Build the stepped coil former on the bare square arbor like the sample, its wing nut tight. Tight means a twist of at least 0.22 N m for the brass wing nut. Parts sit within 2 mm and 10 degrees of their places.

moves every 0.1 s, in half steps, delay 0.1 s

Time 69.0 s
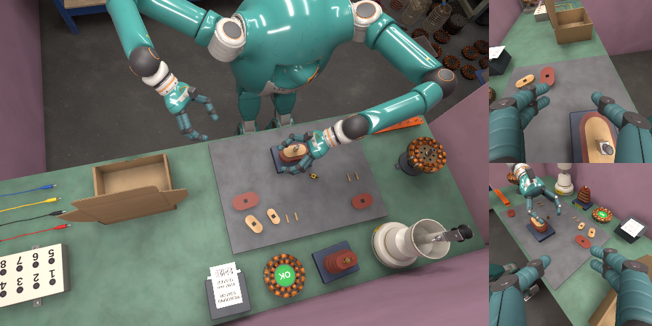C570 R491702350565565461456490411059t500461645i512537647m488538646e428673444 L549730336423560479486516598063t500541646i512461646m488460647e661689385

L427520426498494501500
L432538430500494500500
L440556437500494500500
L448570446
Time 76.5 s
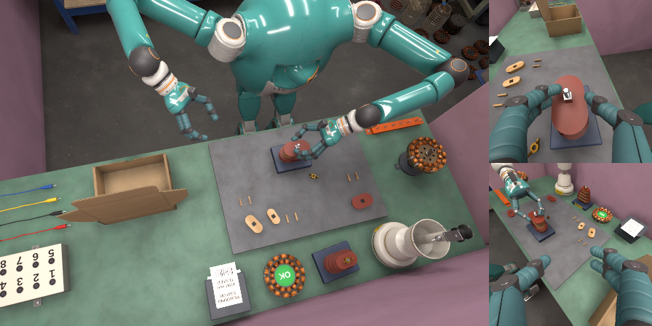C570 R490702350565565461456490411059t500461645i512537647m488538646e428674444 L564737351422559481487515598039t500529645i512479645m488466647e675691396

L500520500i500498500
L500514500i500499500m500513498
Lt500492498
Lt500491498i500501500m500514497
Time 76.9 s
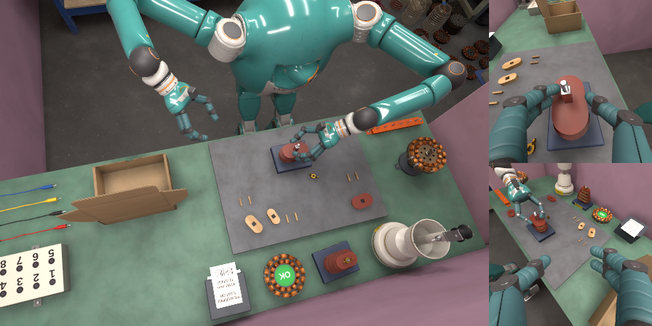C570 R491702350565565461456490411059t500461645i512537647m488538646e428674444 L564741351422559481487515598041t500530646i512477645m488467647e675694396

hold
hold
R511514483500502500500t500493500i500507500m500507500 Lt500496499m500507499
R521530467500504500500 Lt500499500i500499500m500500501
R533548448498506501500i500506500 Lt500502500i500498500m500499500
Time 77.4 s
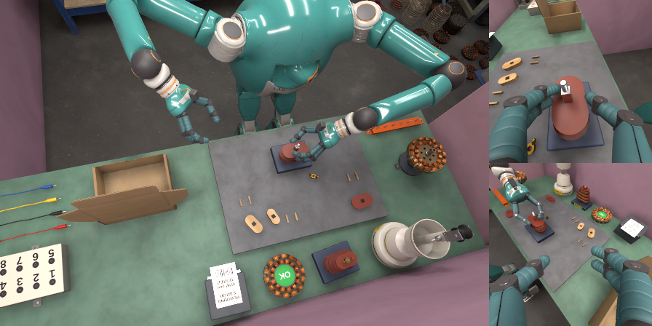C570 R492704348565565460455490411066t500458646i512540647m488541646e428673442 L564740351422559480487515598041t500530646i512478645m488466647e675694396

R541558435497506502500 Lt500503500i500496500m500498500
R547566429497508502500 L500498500t500504500i500495500m500497499
R548566428497508502500 L502494499t500508500i500488501m500493500
R548566428497508502500 L507482496502500499500t500515500i500480501m500486499
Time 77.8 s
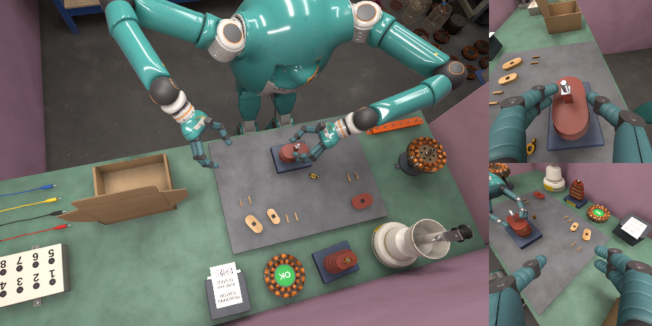C570 R501717334562565456451488413073t500455645i512544647m488545646e427671427 L564740351422559481487515598048t500534646i512474646m488463647e675693396

R548566428496510501500 L515470490t500517500i500478501m500484500
R550566427496510501500 L542470473501498494500m500491499
R549566425497510502500 L570480454502496489500
R547566426497510502500 L585486444503496486500e516492521
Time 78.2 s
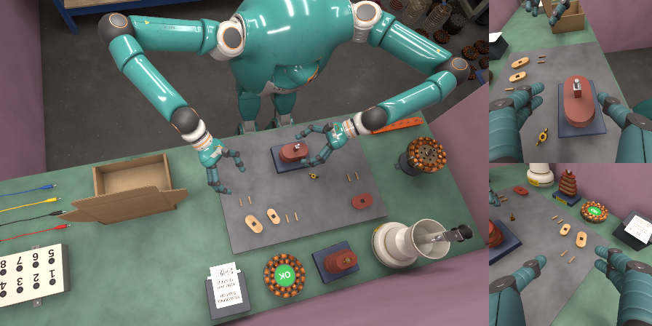C570 R512731319559565451446486417073t500455645i512544647m488545646e428675404 L570735347424562480486514598083t500551646i512452647m488449647e676692398

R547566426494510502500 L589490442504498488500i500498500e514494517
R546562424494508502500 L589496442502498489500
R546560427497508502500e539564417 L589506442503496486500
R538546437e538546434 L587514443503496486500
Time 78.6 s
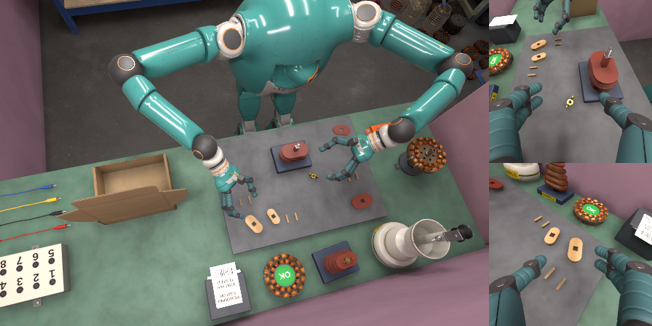C570 R522745303555564446442483420073t500455645i512544647m488545646e433689384 L590733334430569480485513598085t500552646i512449647m488449646e680692402

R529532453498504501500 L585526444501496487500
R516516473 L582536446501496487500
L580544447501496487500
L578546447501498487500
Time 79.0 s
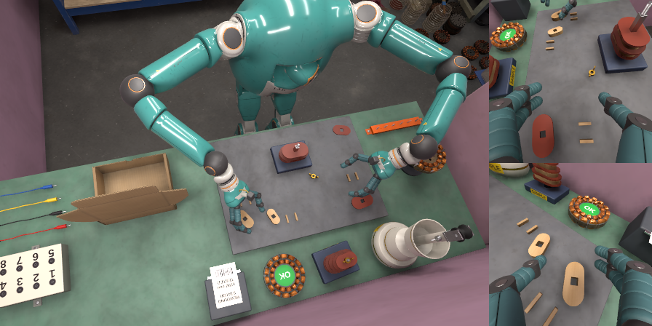C570 R528752294553564445440482422073t500455645i512544647m488545646e440697373 L609740323438575480484513598085t500552646i512449647m488449646e679694401

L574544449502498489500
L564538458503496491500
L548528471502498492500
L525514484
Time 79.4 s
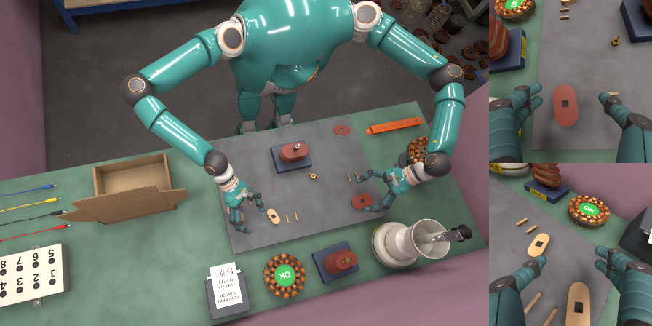C570 R528751294553564444440482422073t500455645i512544647m488545646e440697373 L624749313443580481483512598085t500552646i512449647m488449646e676698397

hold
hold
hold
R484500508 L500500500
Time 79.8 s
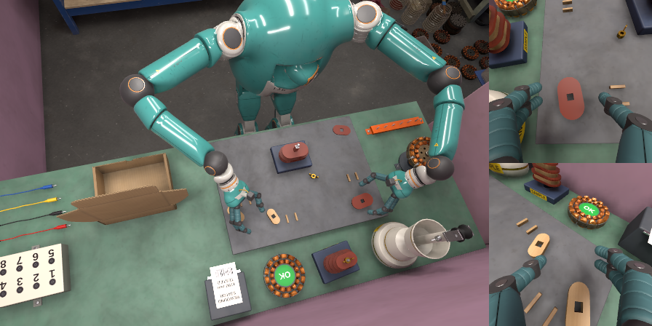C570 R528751294553564444440482422073t500455645i512544647m488545646e440697373 L626750312445581480483512598085t500552646i512449647m488449646e675699396

R466500517
R450500526
R443502530500498500500
R452500525
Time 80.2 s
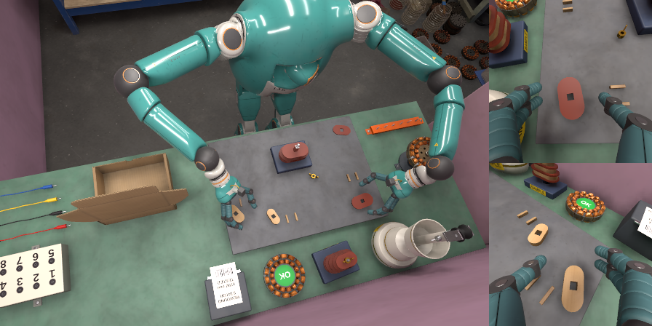C570 R519751298553564444440482422073t500455645i512544647m488545646e436694378 L626750312445581480483512598085t500552646i512449647m488449646e675699396

R466500517
R484500508
R495502503501500502500
hold
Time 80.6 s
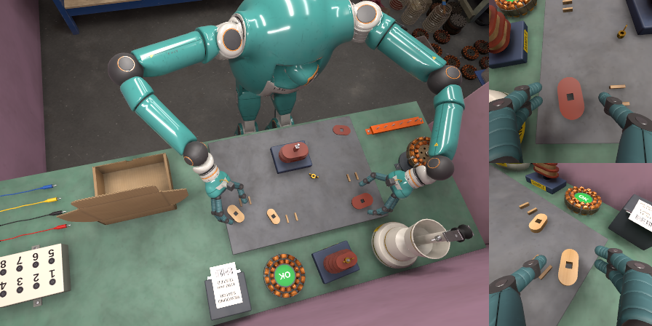C570 R513751302553564445441482422073t500455645i512544647m488545646e433690385 L626750312445581480483512598085t500552646i512449647m488449646e675699396

hold
R506518494t500504500i500496500m500496500
R509536492500498500500t500512500i500488500m500488500
R506536494t500512500m500488500
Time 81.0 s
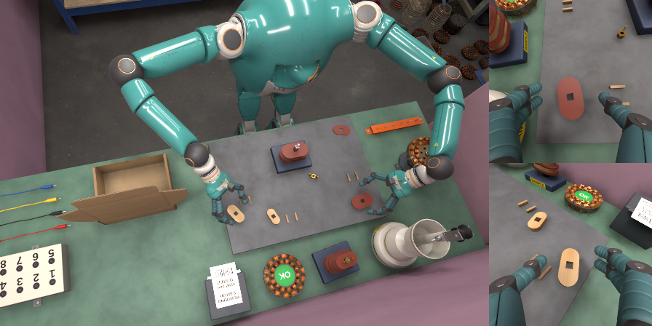C570 R514754301553564445441482422069t500457645i512543647m488543646e433691384 L626750312445581480483512598085t500552646i512449647m488449646e675699396

R502522496t500512500i500488500m500488500
R499512498t500512500i500488500m500488500
Rt500512500i500488500m500488500
Rt500513500i500489500m500489500
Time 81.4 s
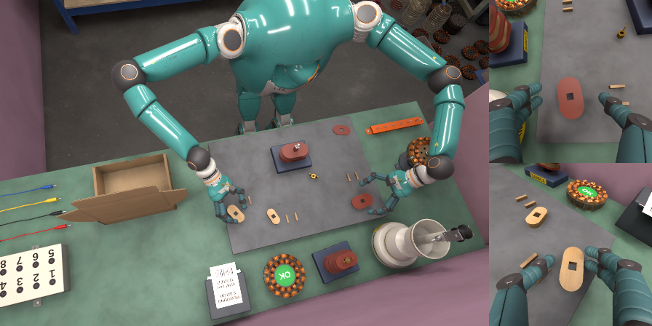C570 R515758301554564445441482421041t500469646i512527647m488528647e434694382 L626750312445581480483512598085t500552646i512449647m488449646e675699396

Rt500505499i500496499m500497500
Rt500512496i500490497m500490497
Rt500521491i500484494m500482494
R498504501t500523490i500484494m500479493
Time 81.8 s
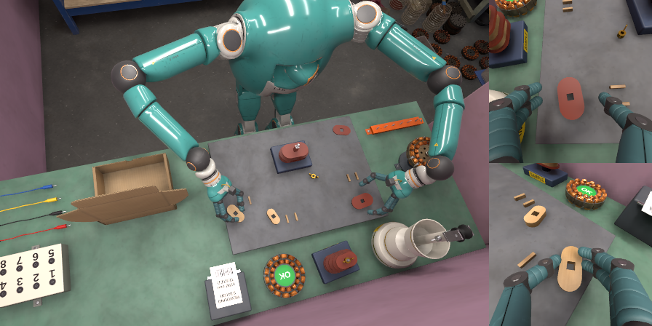C570 R515758300554564445441482421024t500478645i512517645m488523647e434694382 L626750312445581480483512598085t500552646i512449647m488449646e675699396

R498500501i500488496m500477492
R503482505500498500500t500518493i500495499
R510464512500492500500t500514495i500500501m500479493
R530454528500480500500t500508498i500506503m500483495
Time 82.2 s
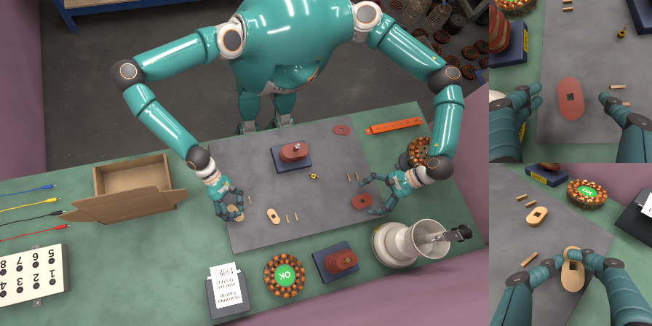C570 R515756301554564446442482420015t500482644i512503641m488526648e434693382 L626750312445581480483512598085t500552646i512449647m488449646e675699396

R547454546500468500500t500502500i500510504m500488497
R554458558500464500500t500501500i500510503m500490497
R556458559500462500500t500501500i500507502m500489497
R556458559500462500500i500504501
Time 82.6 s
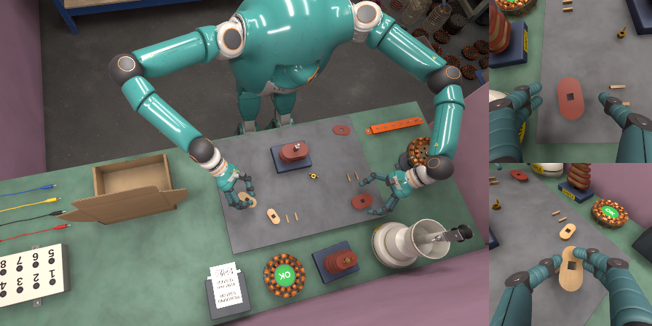C570 R525746312565564459462482410023t500479645i512512644m488524647e433689384 L626750312445581480483512598085t500552646i512449647m488449646e675699396

R557458558500462500500t500504499
R557460558500462500500t500506498
R557460558502462499500
R557460558502462499500e514500474
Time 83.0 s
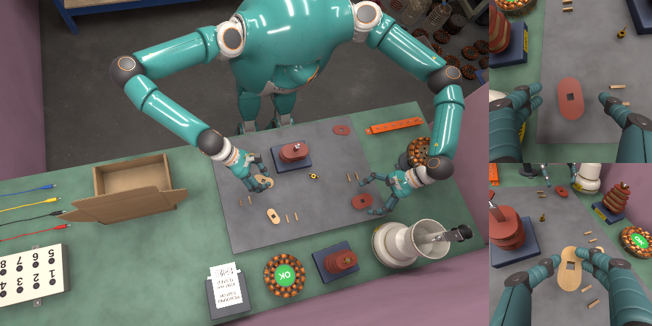C570 R537737325574564479488481402024t500478646i512515645m488523647e434689382 L626750312445581480483512598085t500552646i512449647m488449646e675699396

R556458557500462500500 Le500492500
R556460557500462500500i500499500
R557460558500462500500t500506498
R560472563502464499500
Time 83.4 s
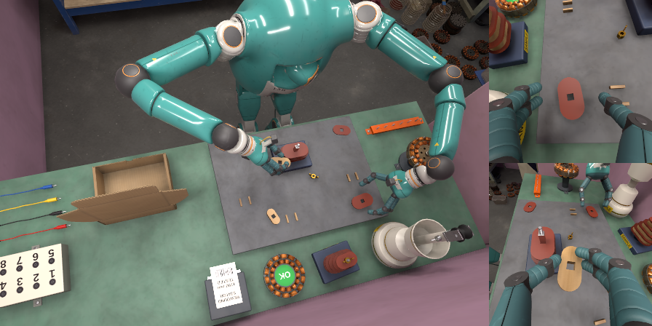C570 R549728338577564501516481403024t500478646i512515645m488523647e438690376 L626749312445581480483512598085t500552646i512449647m488449646e675698396

R563482564502468499500
R552494554500476500500
R538502540500484500500
R519504521
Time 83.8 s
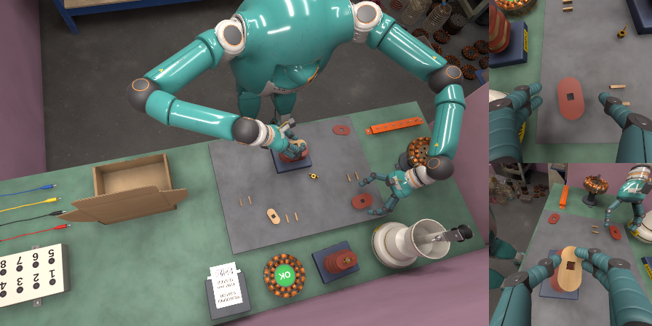C570 R561725351575564517536482409024t500478646i512514645m488523647e446693367 L626750312445581480483512598085t500552646i512449647m488449646e675698396

hold
R500500500
hold
R502502499
R504508499500502500500
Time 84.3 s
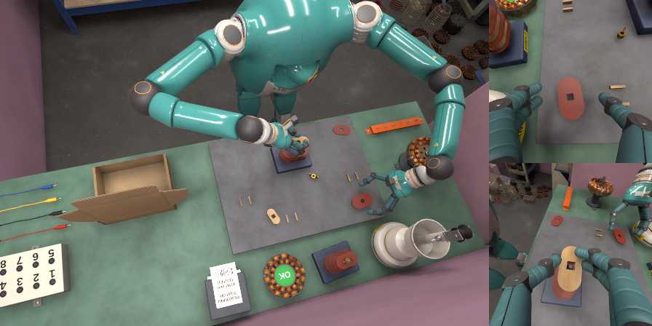C570 R562726353575564519538482409024t500478646i512514645m488523647e448693365 L626750312445581480483512598085t500552646i512449647m488449646e675698396

R506516498
R504524499502502499500
R503526501
R500522500
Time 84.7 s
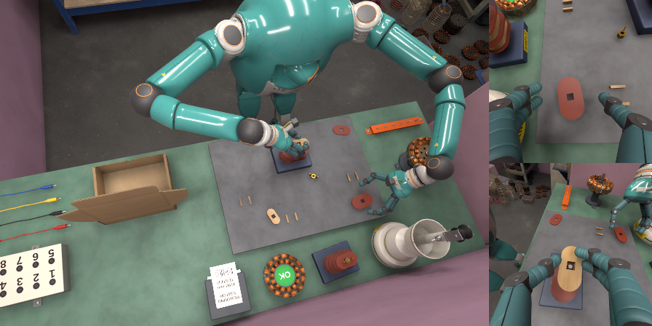C570 R563729353575564518537482409024t500478646i512514645m488523647e448695365 L626750312445581480483512598085t500552646i512449647m488449646e675698396

R500520500
R500528500e500504500
R500534500498500501500
R500530500
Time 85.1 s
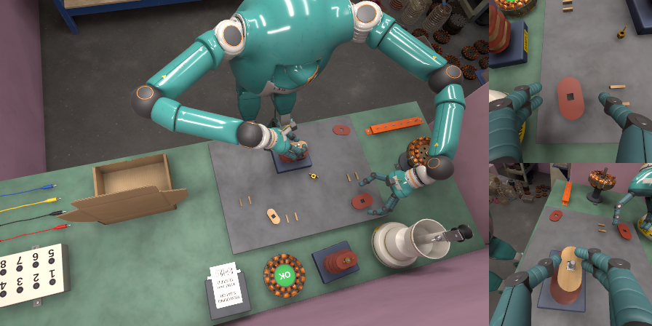C570 R563735353575564518537482409024t500478645i512514645m488523647e448697365 L626750312445581480483512598085t500552646i512449647m488449646e675698396

R500524500
hold
hold
R500500500
